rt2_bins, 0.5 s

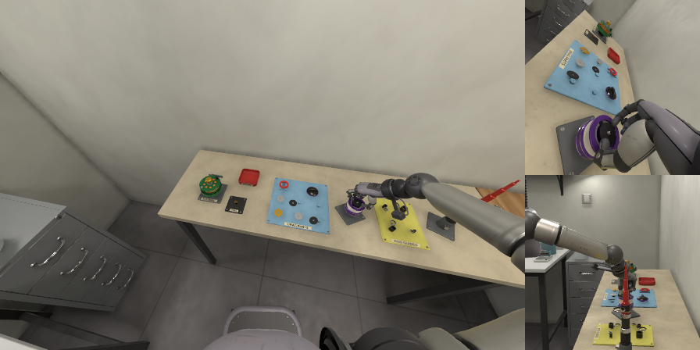R 477 -336 76, 0 0 -100, 68 74 0, 16, tips 14 19 91, 14 58 92, 5 38 53, -9 36 47. Base. Camera 129 -1 621, 66 1 -75, 2 -100 0

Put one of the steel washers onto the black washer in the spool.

0 127 138 137 128 128 125 182 127 125 127 127 134 127 128 127 132 128 127 131 128 128 128
